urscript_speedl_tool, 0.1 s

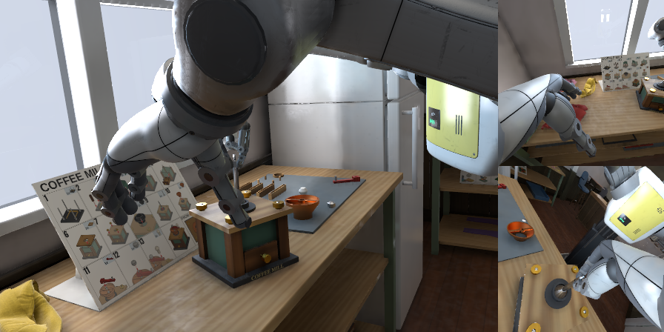R -50 221 1002, 3 100 -1, 100 -3 0, 0, tips 17 40 134, 18 59 135, 7 49 68, -11 47 60. L -75 132 425, 8 86 51, 94 10 -32, 104, tips 9 10 133, 25 -112 135, 6 -113 135, -11 -113 131. Base. Camera 473, -2 23 97, 100 8 0

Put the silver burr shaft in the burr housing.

speedl(in_tool([-0.002, 0.008, 0.027, 0.00, 0.00, 0.00]), a=5) # right
rq_move(255) # right
set_thumb([0.000, 0.000, 0.000]) # right
set_index([0.000, 0.000, 0.000]) # right
set_middle([0.000, 0.000, 0.000]) # right
set_ring([0.000, 0.000, 0.000]) # right
speedl(in_tool([0.000, 0.000, 0.000, 0.00, 0.00, 0.00]), a=5) # left
rq_move(0) # left
set_thumb([0.000, 0.000, 0.000]) # left
set_index([0.000, 0.000, 0.000]) # left
set_middle([0.000, 0.000, 0.000]) # left
set_ring([0.000, 0.000, 0.000]) # left
set_base([0.000, 0.000, 0.00])
